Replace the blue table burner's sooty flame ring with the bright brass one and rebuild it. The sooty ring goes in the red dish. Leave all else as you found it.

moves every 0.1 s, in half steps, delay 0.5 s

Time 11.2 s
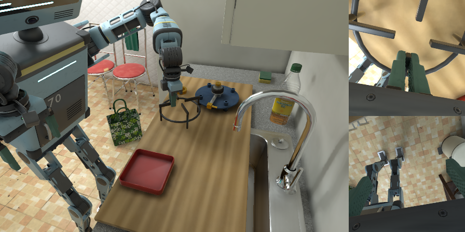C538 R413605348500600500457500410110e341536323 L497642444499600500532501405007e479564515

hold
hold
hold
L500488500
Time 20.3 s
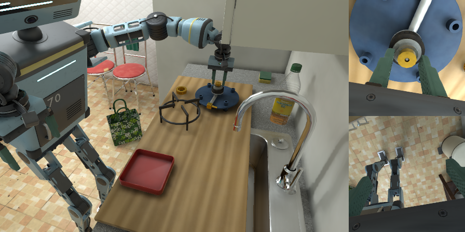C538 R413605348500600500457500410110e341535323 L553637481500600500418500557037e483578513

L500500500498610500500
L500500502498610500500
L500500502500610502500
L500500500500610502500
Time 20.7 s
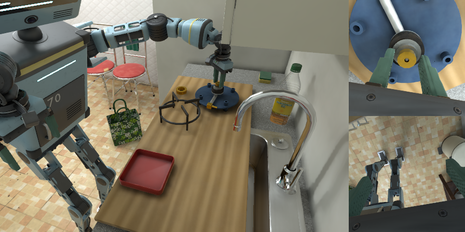C538 R413605348500600500457500410110e341535323 L553637481500600500476500597037e484579513

L500500498498610502500
L500500500498612502500
L500500502498610502500
L500500500498610502500
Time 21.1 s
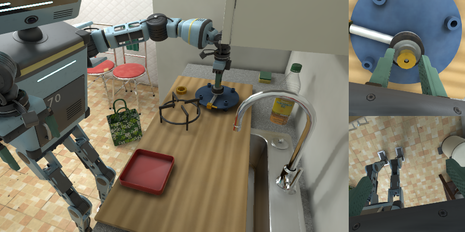C538 R413605348500600500457500410110e341535323 L553637481500600500556500583037e483580514

L500500500498610502500
L500500500498610502500e500496498
L500500500500610500500
L500498498500610500500
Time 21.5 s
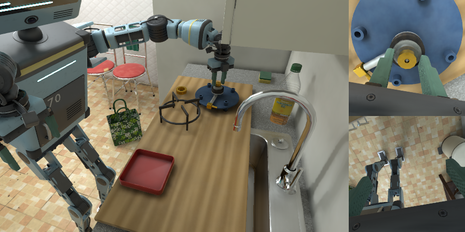C538 R413605348500600500457500410110e341536323 L553637481500600500599500514037e484581514

L500502500498612502500
L500502500499610504500
L500500500500602502500
L500498500500590500463
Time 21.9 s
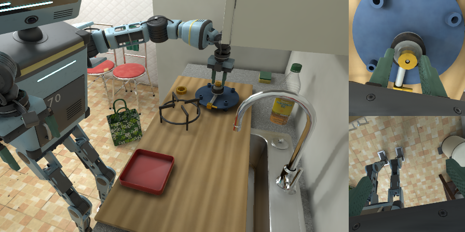C538 R413605348500600500457500410110e341535323 L553637481501600500570500429037e484581514

L500500500498558500500
L500500500500524502500
L500500502500506502500
hold
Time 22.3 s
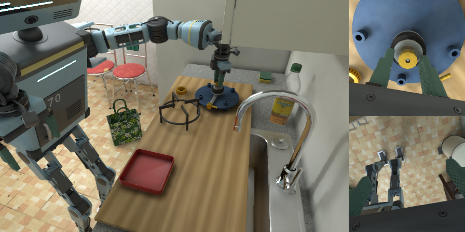C538 R413605348500600500457500410110e341535323 L553637481500600500507500400037e484583514

hold
hold
hold
L500500502502460498500
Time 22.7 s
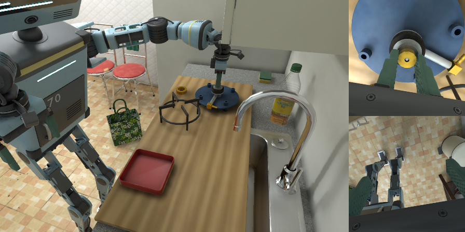C538 R413605348500600500457500410110e341535323 L553637481499600500480500402025e484583514

L500500502502420498500
L500500502502400498500
L500500502502392498500e502490498
L500500502502388498500
L500500502504390497500
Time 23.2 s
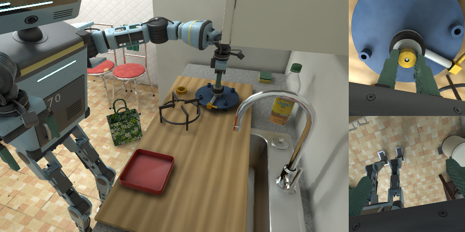C538 R413605348500600500457500410110e341535323 L553637481500600500483500401024e484583514

L500500502504390497500
L500500502502388498500
L500500502502388500500
L500500502502390500500
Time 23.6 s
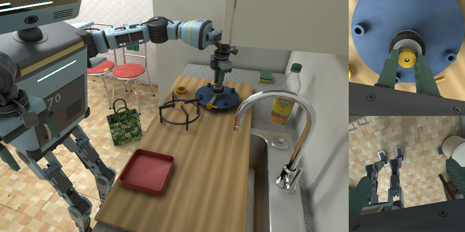C538 R413605348500600500457500410110e341536323 L553637480500600499556500417024e484582514

L500500502502390498500
L498500502504390497500e498490500
L498500502504390497500
L498500502502388498500
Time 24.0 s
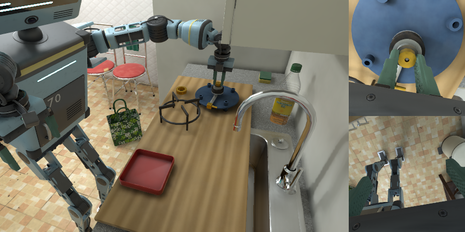C538 R413605348500600500457500410110e341536323 L553637480500600500600500497024e484582514

L498500502502388498500
L498500502502390500500
L498500502502390500500e499490496
L498500502504388499500
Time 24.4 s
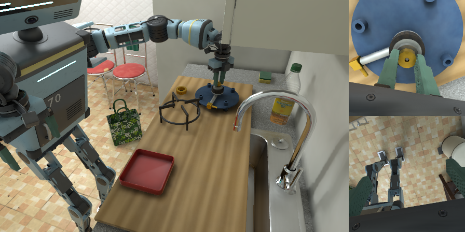C538 R413605348500600500457500410110e341535323 L554637480500600500570500571024e484580514

L498500500504388499500
L498500500504390499500
L498500500502390500500
L498500500502390498500
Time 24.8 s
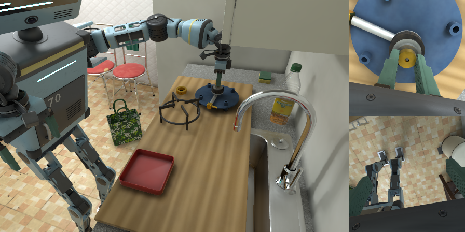C538 R413605348500600500457500410110e341536323 L554637481500600499505501600024e483579513

L498500500504390497500
L498500500502390500500e501490492
L500500500502388500500
L500500500502390498500
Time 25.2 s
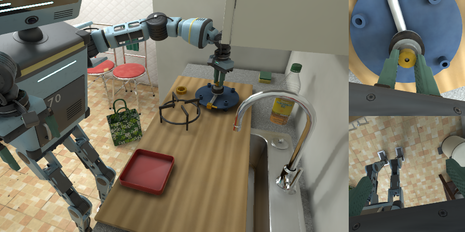C538 R413605348500600500457500410110e341536323 L554637481500600500429500570024e483578513

L500500500502396498500
L500500500502410498513
L500500500500446498500
L500500500500480500500
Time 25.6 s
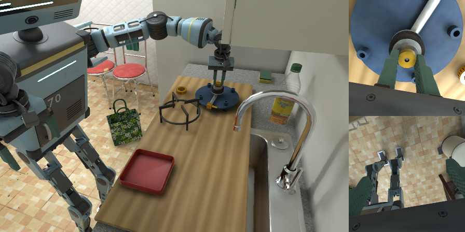C538 R413605348500600500457500410110e341536323 L553637481500600500401500484024e483577512

hold
hold
hold
hold
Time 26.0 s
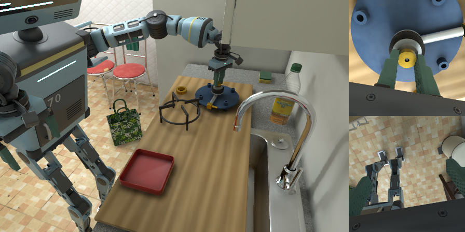C538 R413605348500600500457500410110e341536323 L553637481500600500428500431035e483576512

L500500500500542500500
L500500500498584500500
L500500500498602502500
L500500500500608502500
L500500498500610500500
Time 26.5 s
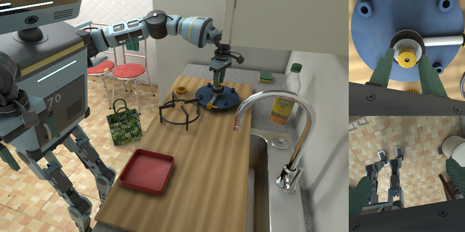C538 R413605348500600500457500410110e341536323 L553637481500600500431500428037e483576512

L500500500498610502500
L500500500498610502500e502500498
L502502500498610502500
L502500500498610500500
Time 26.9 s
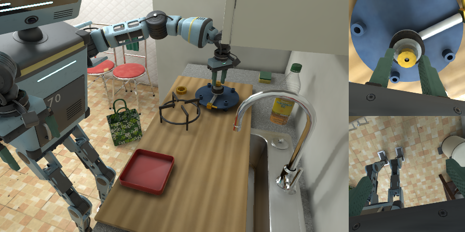C538 R413605348500600500457500410110e341536323 L553637481500600500402500481037e483577512

L500500500500612500500
L500500500500612502500
L500500502498610502500
L500500500498610502500
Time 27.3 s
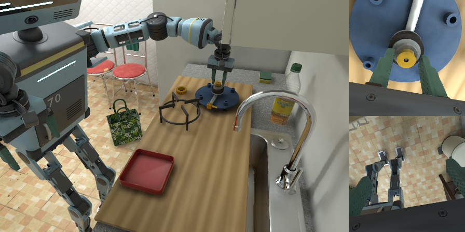C538 R413605348500600500457500410110e341536323 L553637481500600500426500568037e483578513

L500500500498610502500
L500500500498610502500
L500500500498610500500
L500500500500610500500e500498502
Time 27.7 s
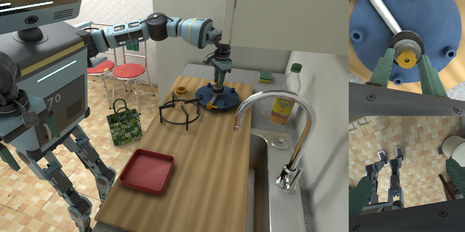C538 R413605348500600500457500410110e341536323 L553637481500600500491500600037e484580513

L500500500500610502500
L500500500498610502500
L500502500498610502500
L500500500498610502500
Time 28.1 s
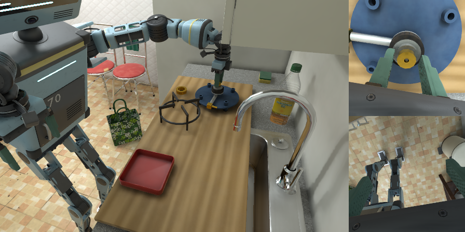C538 R413605348500600500457500410110e341536323 L553637481500600500568500574037e484581514

L500500500500610502500
L500500500500610502500
L500500500498610502500
L500500500498610502500e500498500
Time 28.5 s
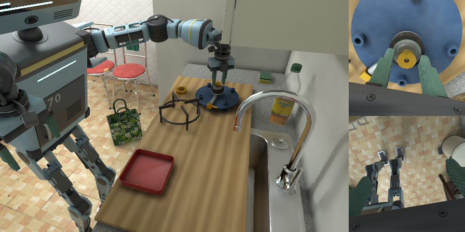C538 R413605348500600500457500410110e341536323 L553637481500600500600500499037e484581514

L500500500498608502500
L500500500498602502500
L500500500500590502463
L500500500500558500500
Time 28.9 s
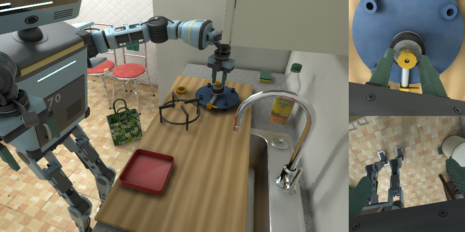C538 R413605348500600500457500410110e341536323 L553637481500600500567500425037e484583514

L500500500500524500500
L500500502500506500500
hold
hold
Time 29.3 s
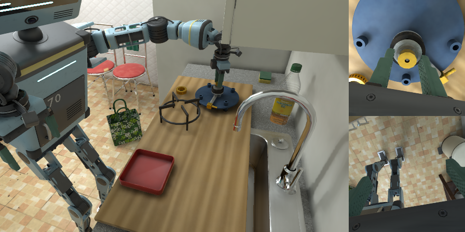C538 R413605348500600500457500410110e341536323 L553637481500600500494500400035e484583514

L500500502500458500500
L500500502502416498500
L500500502502398498500
L500500502502390498500e500492498
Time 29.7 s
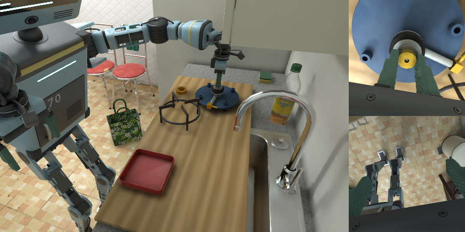C538 R413605348500600500457500410110e341536323 L553637481500600500476500403024e484583514

L500500502502390498500
L500500502502388498500
L500500502502390498500
L500500502502390500500
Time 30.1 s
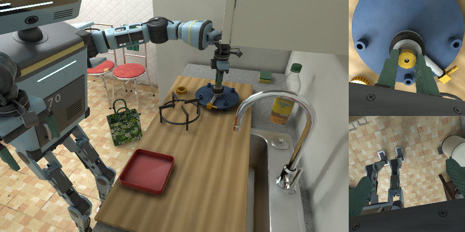C538 R413605348500600500457500410110e341536323 L553637481500600500535500406024e484583514

L500500502502388500500
L500500502504388497500e500490498
L500500502504390497500
L500500502502390498500
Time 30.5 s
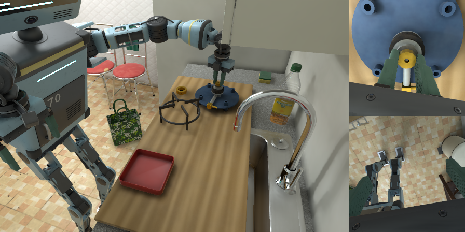C538 R413605348500600500457500410110e341535323 L553637481500600499589500454024e484582514

L500500502502390498500
L500500502502390498500
L500500502504390497500
L500500502504388497500
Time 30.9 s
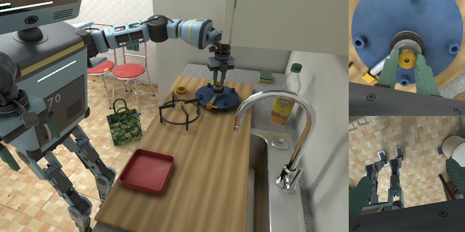C538 R413605348500600500457500410110e341536323 L553637481500600500594500535024e484581514

L500500502504390497500e499490496
L500500502502390498500
L500500502504390497500
L500500502504390499500
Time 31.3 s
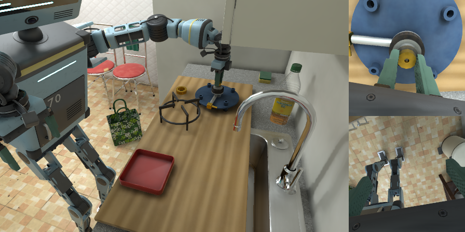C538 R413605348500600500457500410110e341536323 L553637481500600500527501596024e484580514

L500500502502390500500
L500500502502388498500
L500500502504390497500e499486494
L500500502504390499500
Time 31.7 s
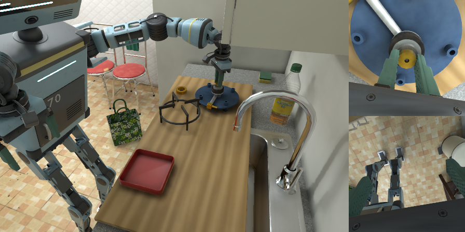C538 R413605348500600500457500410110e341536323 L553637481500600500447500585024e483579513

L500500500502388500500
L500500500502390498500
L500500500502394498500
L500500500502404498513
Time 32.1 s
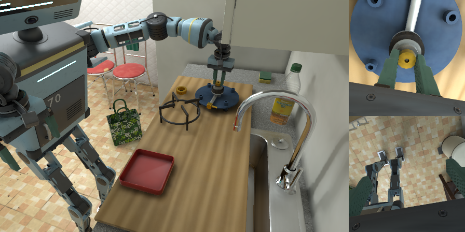C538 R413604348500600500457500410110e341536323 L553637481500600500402500518024e483578513

L500500500502442500500
L500500500502480500500
L500500500
hold
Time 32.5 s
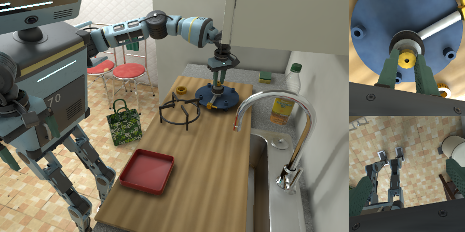C538 R413605348500600500457500410110e341536323 L553637481500600500414500449024e483576512

hold
L500500500498526500500
L500500500498552500500
L500500500500578502500
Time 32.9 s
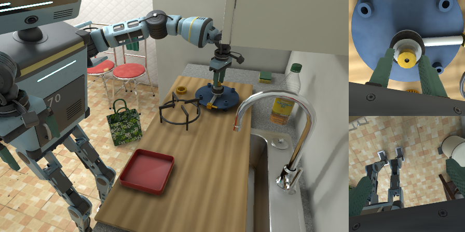C538 R413605348500600500457500410110e341536323 L553637481500600501431500428037e483576512

L500500500500600502500
L500500500498610502500
L500500500498610502500
L500500500498610500500
L500500500498610500500e500498502
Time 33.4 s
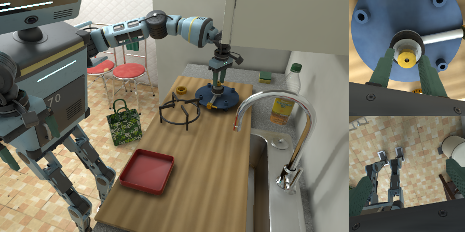C538 R413605348500600500457500410110e341536323 L553637481500600500414500449037e483577512

L500500500500610502500
L500500500500610502500
L500502500498610502500
L500500500498612502500
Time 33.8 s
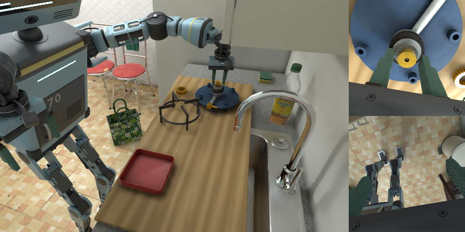C538 R413605348500600500457500410110e341536323 L553637481500600500404500527037e483578513

L500500500498610500500
L500500500498610502500
L500500502500610502500
L500500500498610502500
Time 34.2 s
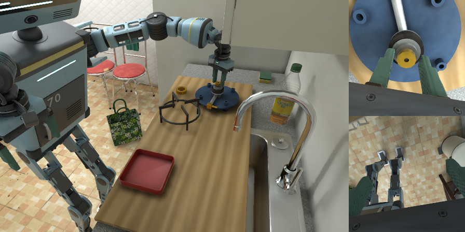C538 R413605348500600500457500410110e341535323 L553637481500600500456500590037e483579513

L500500500498610502500
L500500500498610500500
L500500500498610502500e500500500
L500500500500606502500
